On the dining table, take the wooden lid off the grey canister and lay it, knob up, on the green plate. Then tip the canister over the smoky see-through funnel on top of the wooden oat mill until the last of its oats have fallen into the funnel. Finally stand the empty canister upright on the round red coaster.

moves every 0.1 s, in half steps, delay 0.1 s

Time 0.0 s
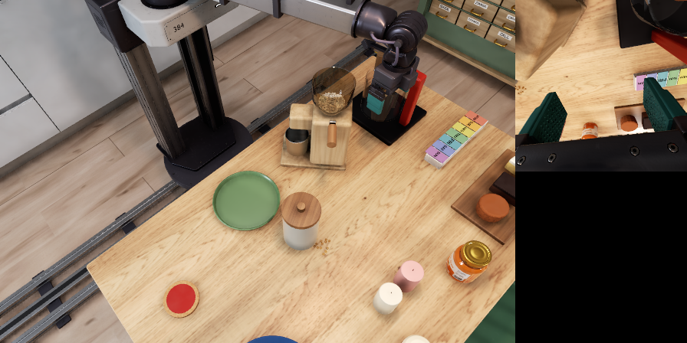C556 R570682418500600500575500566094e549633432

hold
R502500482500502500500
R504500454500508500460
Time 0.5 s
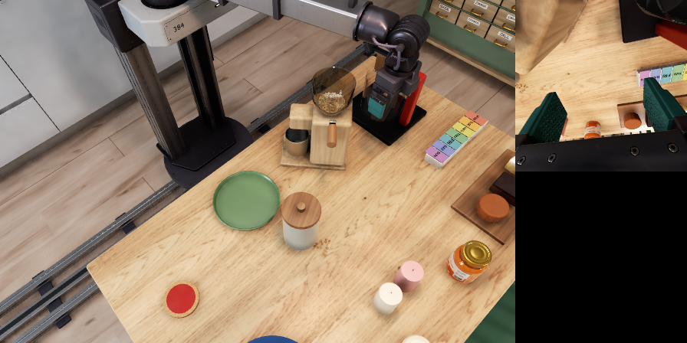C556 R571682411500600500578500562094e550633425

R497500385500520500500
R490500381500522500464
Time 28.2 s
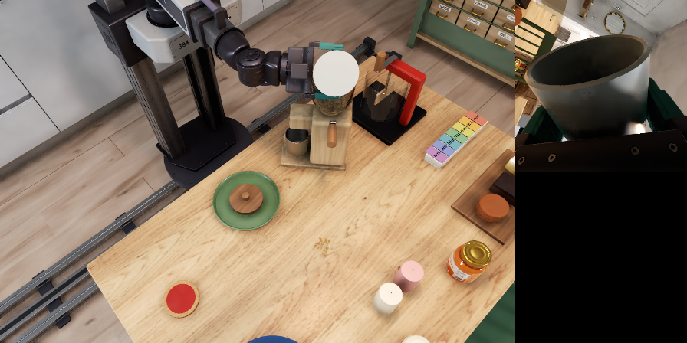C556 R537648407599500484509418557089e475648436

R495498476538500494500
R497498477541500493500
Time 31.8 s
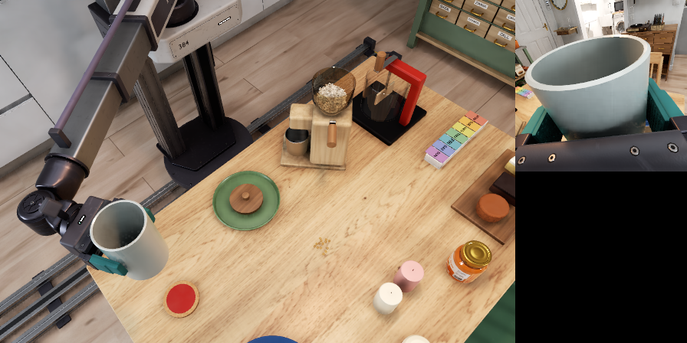C556 R441648312595500468468499405089e399648353

R502498500500500500500
hold
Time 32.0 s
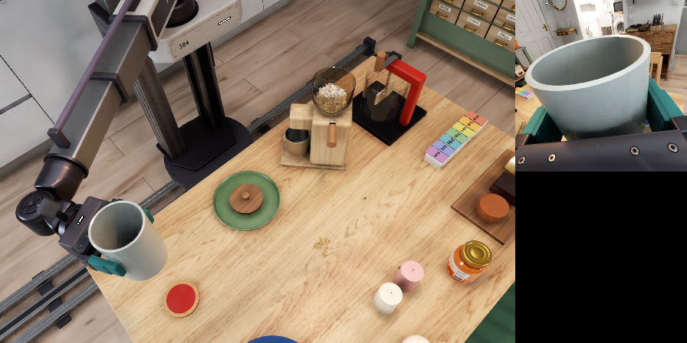C556 R441648313595500467467499405089e399648353

R500500500502500500500
R500504502
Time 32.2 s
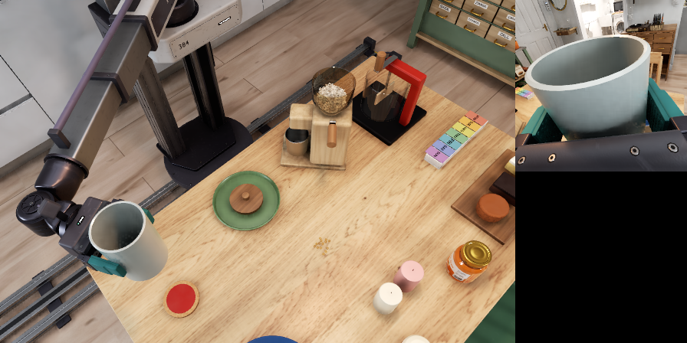C556 R441648312595500468468500405089e399648353

R500510502e500512500
R500520500e500522500
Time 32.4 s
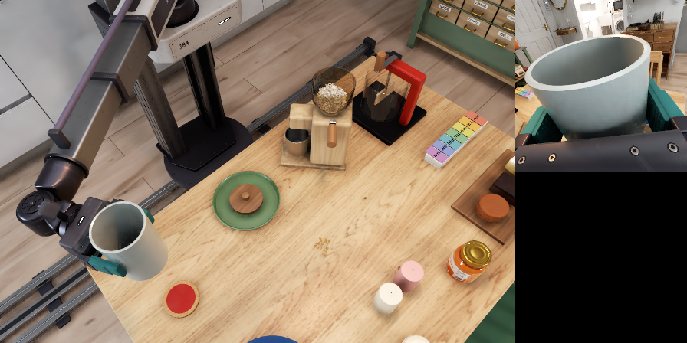C556 R441649313595500468468500405089e399648353

R500530500e500534500
R500540500e500540500
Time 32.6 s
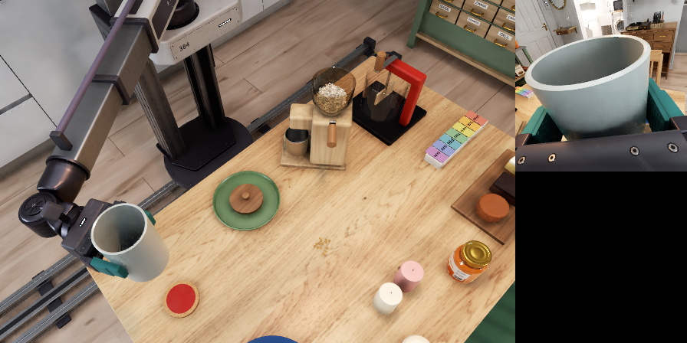C556 R441652312595500467467500405089e399652353

R500550502e500546500
R500558502e500550500
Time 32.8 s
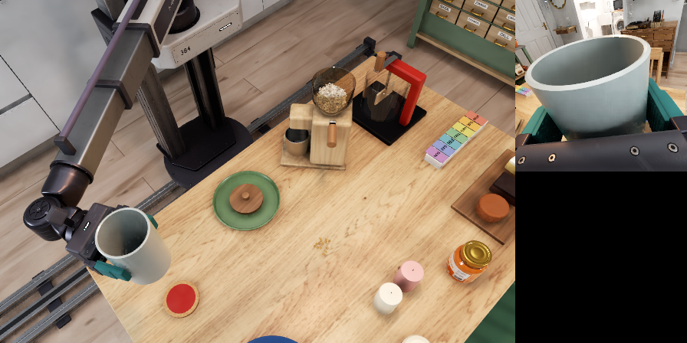C556 R441656313595500468468500405089e399656353

R500558500e500550500
R500556500e500550500
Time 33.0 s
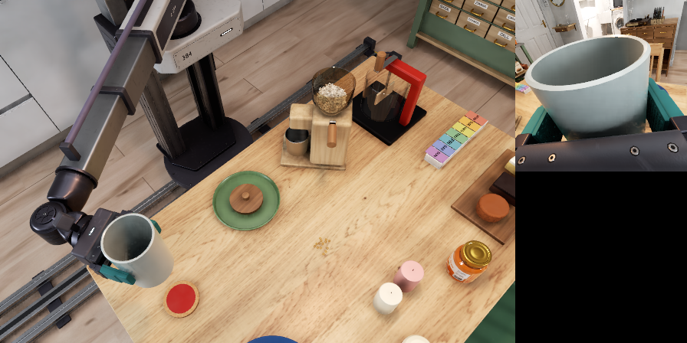C556 R441662313595501467467500405089e399661353

R500556500e500550500
R500556502e500548500
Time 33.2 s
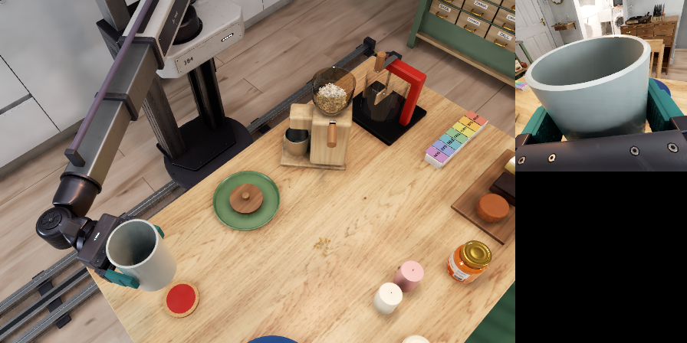C556 R441667312595502468468500405089e399666353

R500554502e500548500
R500554500e500550500
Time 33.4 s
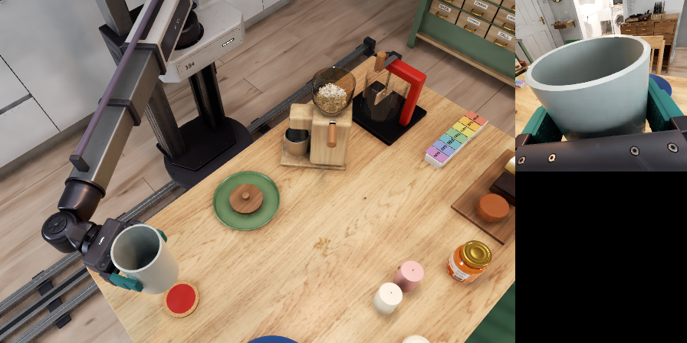C556 R441672313595502468467500405089e399671353

R500554500e500550498
R500554500e500550500
